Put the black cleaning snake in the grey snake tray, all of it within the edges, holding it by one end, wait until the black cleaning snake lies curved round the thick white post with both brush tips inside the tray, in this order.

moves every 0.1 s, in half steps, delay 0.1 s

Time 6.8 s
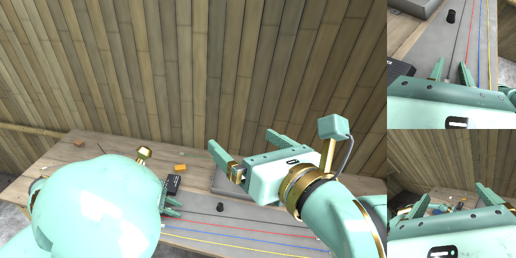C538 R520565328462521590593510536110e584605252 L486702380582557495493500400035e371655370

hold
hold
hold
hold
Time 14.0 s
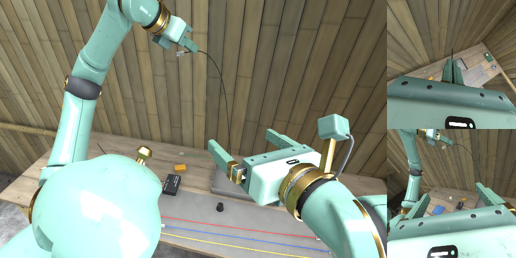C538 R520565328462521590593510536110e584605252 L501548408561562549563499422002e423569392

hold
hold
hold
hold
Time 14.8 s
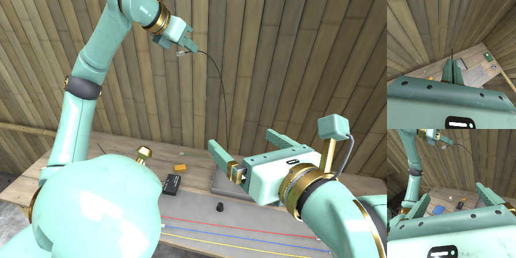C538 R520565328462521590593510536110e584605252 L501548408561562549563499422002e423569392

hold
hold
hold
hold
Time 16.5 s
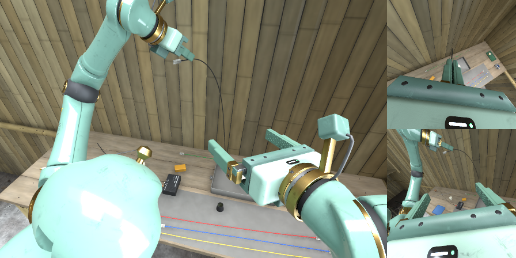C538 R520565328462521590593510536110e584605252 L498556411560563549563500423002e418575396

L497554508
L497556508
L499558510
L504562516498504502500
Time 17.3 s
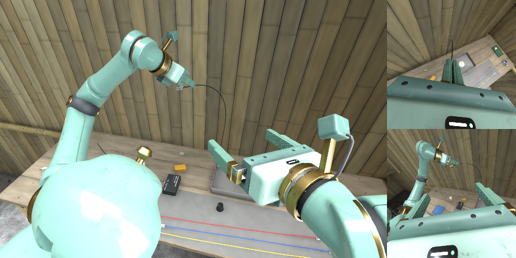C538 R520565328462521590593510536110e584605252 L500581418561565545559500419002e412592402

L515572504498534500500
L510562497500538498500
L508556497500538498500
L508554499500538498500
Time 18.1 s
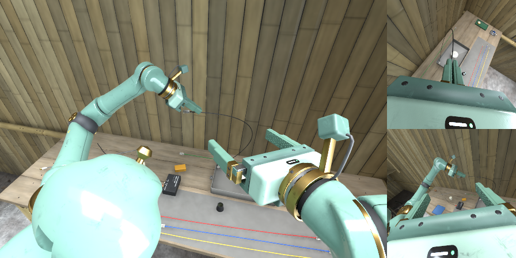C538 R520565328462521590593510536110e584605252 L506609420575566509512500401002e405611404

L516600500498516502500
L518608501499508508500
L518608501500504514500
L517610504503504518500
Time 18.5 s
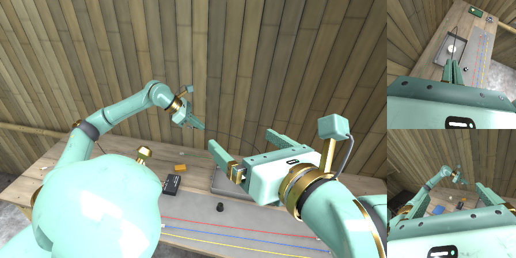C538 R520565328462521590593510536110e584605252 L509629421573568498498500400002e405619403

L515608504503502518500
L511608505500502516500
L507606503500502514500
L504602501502502512500
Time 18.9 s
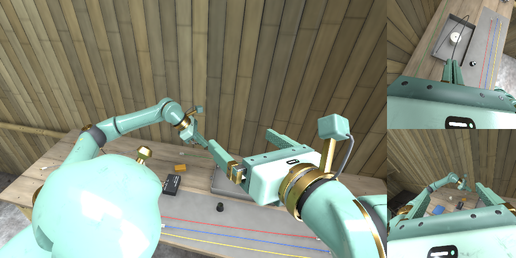C538 R520565328462521590593510536110e584605252 L513655422563577497495500400002e411627403

L502596500501502510500
L500592498501502508500
L500584500501500506500
L502576500
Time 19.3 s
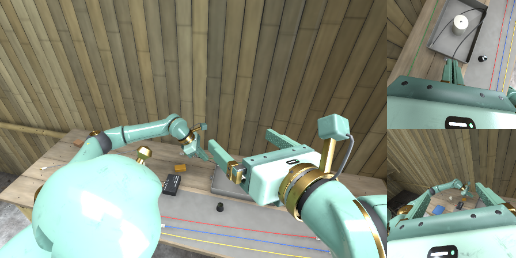C538 R520565328462521590593510536110e584605252 L514675422558582496494500400002e414634402

L504564497
L504546497
L502526498
L500512500
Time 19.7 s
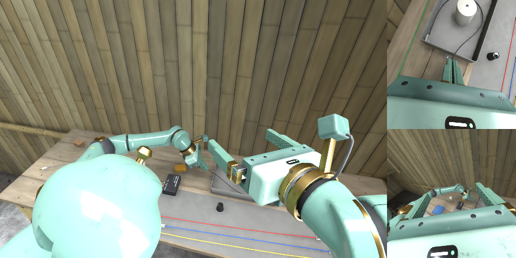C538 R520565328462521590593510536110e584605252 L515687422557582496494500400002e415638401

hold
L500498498
hold
hold
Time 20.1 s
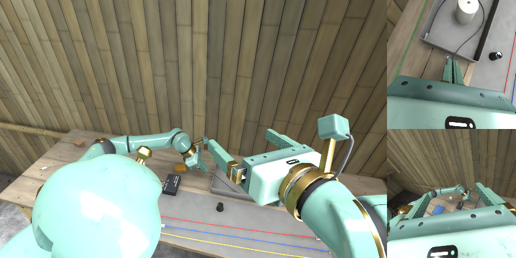C538 R520565328462521590593510536110e584605252 L515688422557582496494500400002e415639401

hold
hold
hold
hold
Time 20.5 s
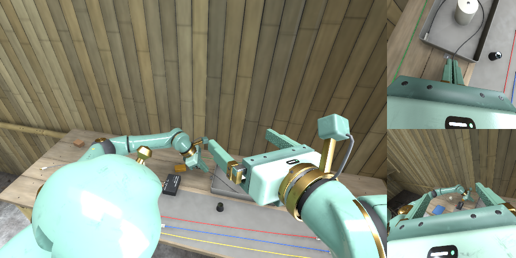C538 R520565328462521590593510536110e584605252 L515688422557582496494500400002e415639401

hold
hold
L508500497500504500500
L517502492502508500500
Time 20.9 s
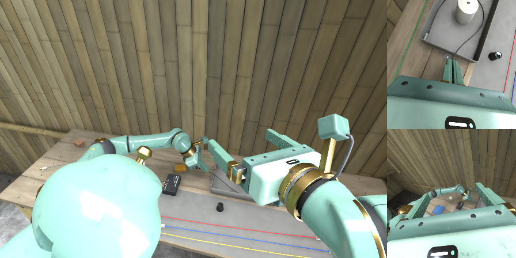C538 R520565328462521590593510536110e584605252 L515688422557582496494500400002e415639401

L528506484502512500500
L537508479500516500500
L543510476500522500500
L545510475500526498500
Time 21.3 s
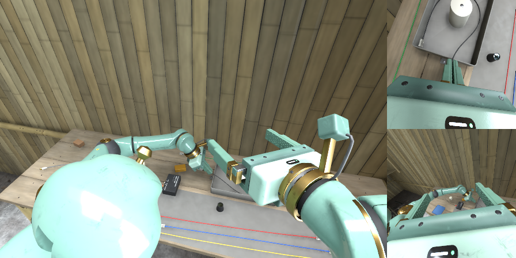C538 R520565328462521590593510536110e584605252 L520689419557582492486500401002e421640401

L545510475500528498500
L545512473499530496500
L545514473499532496500
L541518474499532494500
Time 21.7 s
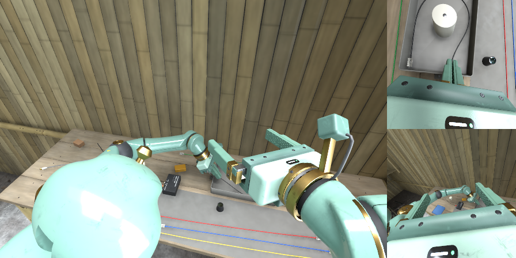C538 R520565328462521590593510536110e584605252 L530692414555581480466500406002e432641399

L533526477497528492500
L523532480495520491500
L514528488495512491500
L507520495497506492500
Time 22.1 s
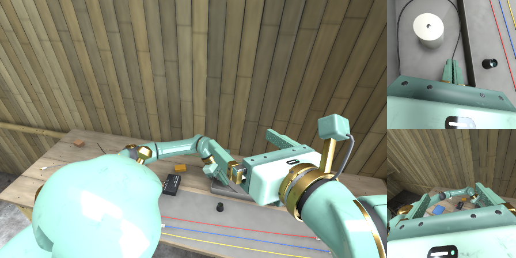C538 R521565328462521590593510536110e584605252 L537697409553578467448500415002e444644396

L502512498
hold
hold
hold
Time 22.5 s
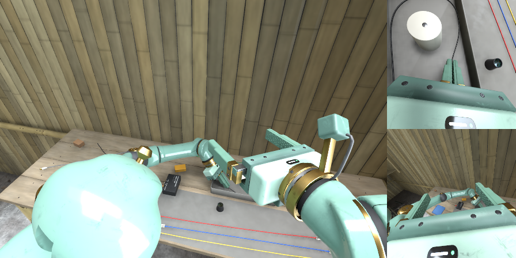C538 R520565328462521590593510536110e584605252 L538701409555576465445501416002e445646394

hold
hold
L500496498
hold
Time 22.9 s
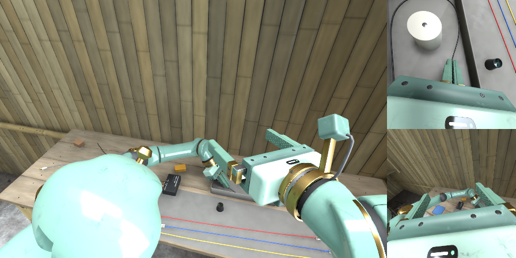C538 R520565328462521590593510536110e584605252 L538700409555576465446500416002e445646394

hold
hold
L500498500500500500512
hold
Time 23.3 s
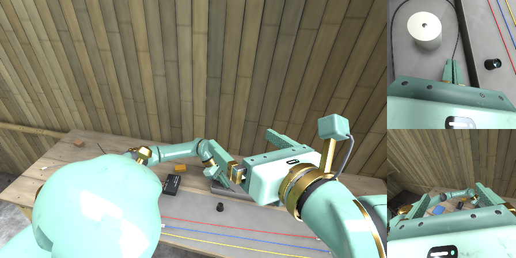C538 R520565328462521590593510536110e584605252 L538700409555576465446500416004e445645394

hold
hold
L498500498500500500514
hold
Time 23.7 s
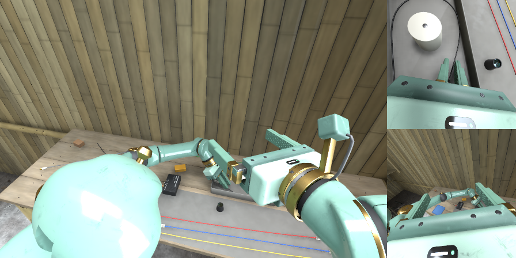C538 R520565328462521590593510536110e584605252 L538700409555576465446500416014e445645394

hold
L500498500
L500492500
L500482500497500496500
L496464503495500495500
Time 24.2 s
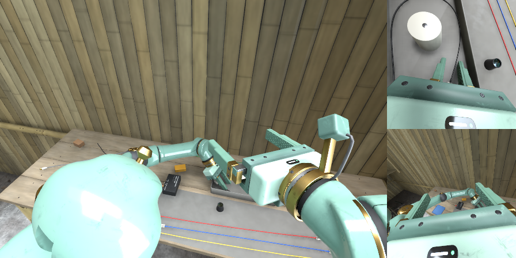C538 R520565328462521590593510536110e584605252 L538700409555576465446500416028e445645394

L491444505493500491500
L480422513492500487531
L465412521490500485500
L452408531490500485540
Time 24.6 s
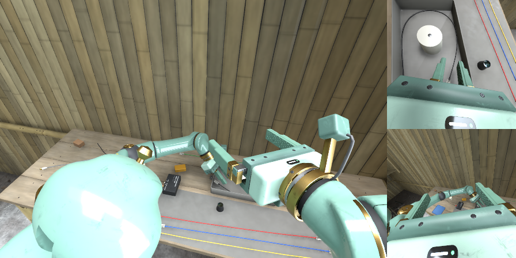C538 R521565328462521590593510536110e584605252 L536689410560571462446500416031e440643397

L445412536490500485519
L443422536490500487500
L446436534492500489500
L456452529493500493500
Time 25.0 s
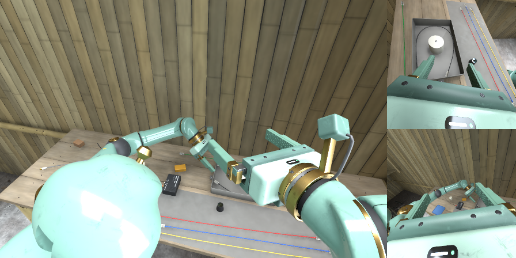C538 R520565328462521590593510537110e584605252 L525671417566562458446500416079e428638401

L470470518495502495500
L483484510
hold
hold
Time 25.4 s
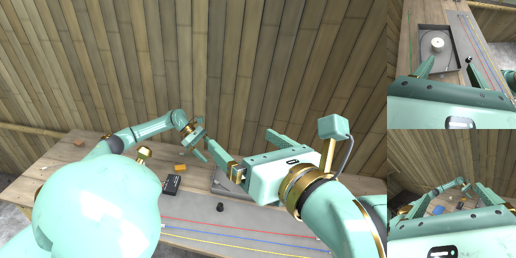C538 R520565328462521590593510536110e584605252 L518664421569557455445500416079e423635402

hold
hold
hold
hold
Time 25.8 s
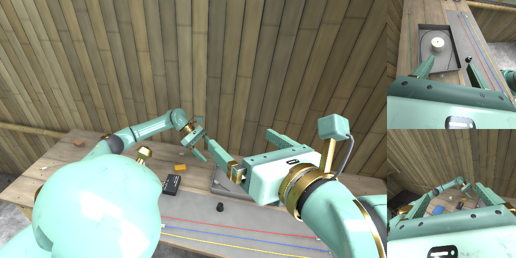C538 R520565328462521590593510536110e584605252 L518664422569557455445500416079e423635402

hold
hold
hold
hold
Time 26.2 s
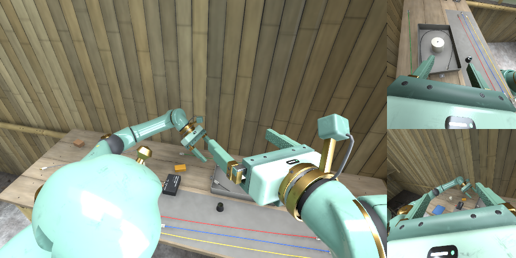C538 R520565328462521590593510536110e584605252 L518664422569557455445500416079e423635402

hold
hold
hold
hold
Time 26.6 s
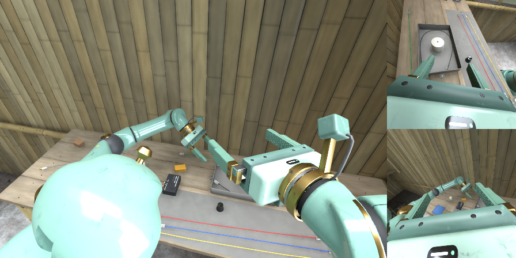C538 R520565328462521590593510536110e584605252 L518664421569557455445500416079e423635402

hold
hold
hold
hold
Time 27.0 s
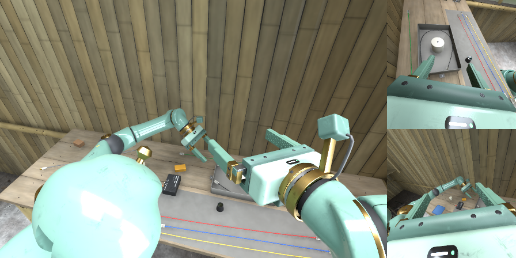C538 R520565328462521590593510536110e584605252 L518664421569557455445500416079e423635402

hold
hold
hold
hold
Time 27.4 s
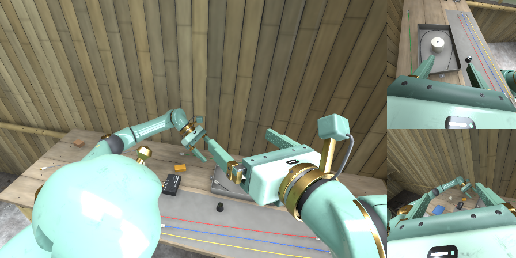C538 R520565328462521590593510536110e584605252 L518664421569557455445500416079e423635402

hold
hold
hold
hold
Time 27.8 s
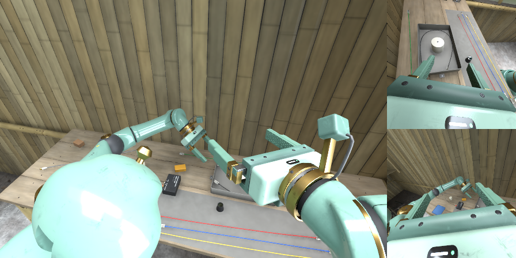C538 R520565328462521590593510536110e584605252 L518664422569557455445500416079e423635402

done
